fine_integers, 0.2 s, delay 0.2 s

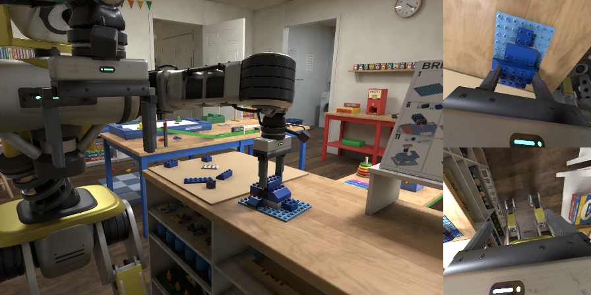R 278 19 1049, 0 0 -100, 0 -100 0, 110. L 170 487 873, 0 0 -100, 10 -100 0, 62. Base. Camera 676 -103 1144, -75 61 -23, 63 78 1
27829,1924,104866,-31407,-2,-2,11000,17048,48730,87268,-31376,-1500,-7,6248,0,0,0

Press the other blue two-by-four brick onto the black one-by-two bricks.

27839,1955,104863,-31411,-5,2,11000,17105,48643,86301,-31360,-1502,6,5248,-23,4,0
